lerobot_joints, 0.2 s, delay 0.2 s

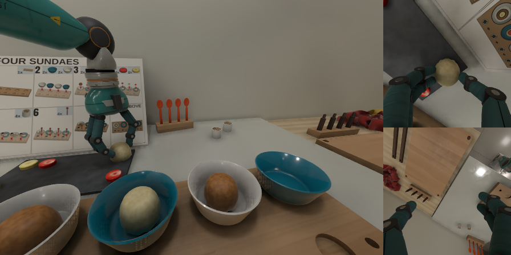R joints 62 135 -38 114 -62 89 70, 271 -503 346, 20 -17 -97, -47 85 -25, 112, tips 0 -65 145, 12 64 147, -12 63 147. L joints 94 36 -88 69 -82 76 6, 545 91 45, 0 -1 -100, 71 -71 1, 39, tips 0 28 146, 12 -28 147, -12 -27 147. Torso joints 486. Base. Head -13 22. Camera 199 -21 221, 90 -21 -37, -23 -97 0
{"right_j1.pos": 62.1, "right_j2.pos": 134.9, "right_j3.pos": -38.0, "right_j4.pos": 113.9, "right_j5.pos": -61.9, "right_j6.pos": 89.4, "right_j7.pos": 70.3, "right_grip.pos": 89, "right_thumb_x.pos": 0.0, "right_thumb_y.pos": -65.5, "right_thumb_z.pos": 145.4, "right_index_x.pos": 11.5, "right_index_y.pos": 64.2, "right_index_z.pos": 146.9, "right_middle_x.pos": -11.5, "right_middle_y.pos": 63.4, "right_middle_z.pos": 146.6, "left_j1.pos": 93.7, "left_j2.pos": 36.0, "left_j3.pos": -87.7, "left_j4.pos": 69.5, "left_j5.pos": -82.1, "left_j6.pos": 76.2, "left_j7.pos": 6.3, "left_grip.pos": 31, "left_thumb_x.pos": 0.0, "left_thumb_y.pos": 28.3, "left_thumb_z.pos": 145.9, "left_index_x.pos": 11.5, "left_index_y.pos": -27.6, "left_index_z.pos": 146.9, "left_middle_x.pos": -11.5, "left_middle_y.pos": -27.3, "left_middle_z.pos": 147.0, "t1.pos": 486.4, "forward.pos": 0.0, "left.pos": 0.0, "turn_left.pos": 0.0, "pan.pos": -13.2, "tilt.pos": 22.0}

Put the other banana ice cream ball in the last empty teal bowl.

{"right_j1.pos": 62.1, "right_j2.pos": 134.9, "right_j3.pos": -38.0, "right_j4.pos": 113.9, "right_j5.pos": -61.9, "right_j6.pos": 89.4, "right_j7.pos": 70.3, "right_grip.pos": 89, "right_thumb_x.pos": 0.0, "right_thumb_y.pos": -65.4, "right_thumb_z.pos": 145.4, "right_index_x.pos": 11.5, "right_index_y.pos": 64.3, "right_index_z.pos": 147.0, "right_middle_x.pos": -11.5, "right_middle_y.pos": 63.7, "right_middle_z.pos": 146.5, "left_j1.pos": 94.9, "left_j2.pos": 36.7, "left_j3.pos": -87.1, "left_j4.pos": 70.1, "left_j5.pos": -81.3, "left_j6.pos": 77.5, "left_j7.pos": 6.5, "left_grip.pos": 18, "left_thumb_x.pos": 0.0, "left_thumb_y.pos": 18.3, "left_thumb_z.pos": 142.9, "left_index_x.pos": 11.5, "left_index_y.pos": -19.4, "left_index_z.pos": 145.1, "left_middle_x.pos": -11.5, "left_middle_y.pos": -20.8, "left_middle_z.pos": 145.0, "t1.pos": 486.4, "forward.pos": 0.0, "left.pos": 0.0, "turn_left.pos": 0.0, "pan.pos": -13.1, "tilt.pos": 22.0}
